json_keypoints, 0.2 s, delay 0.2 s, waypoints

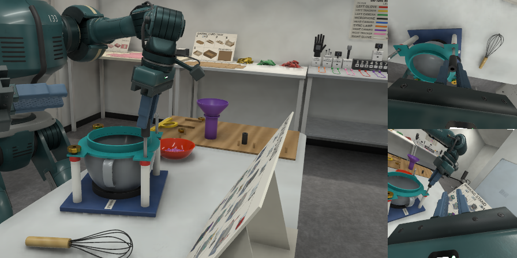R 568 -218 307, 24 97 -1, 69 -16 71, 20. L 549 2 219, -20 -8 -98, 34 -94 1, 18. Base. Camera 1096 -540 439, -58 76 -29, 79 62 4
{"right": {"points": [539.5, -334.3, 308.5, 554.8, -214.6, 293.2, 582.2, -221.1, 321.3]}, "left": {"points": [572.8, 11.0, 336.2, 555.8, -16.4, 219.0, 542.6, 19.7, 218.8]}, "base": [0.0, 0.0, 0.000]}

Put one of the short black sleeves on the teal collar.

{"right": {"points": [538.7, -333.9, 307.5, 555.1, -214.2, 293.4, 582.3, -221.2, 321.4]}, "left": {"points": [572.6, 10.5, 301.4, 552.5, -8.5, 184.2, 545.4, 10.7, 184.1]}, "base": [0.1, -0.3, 0.000]}
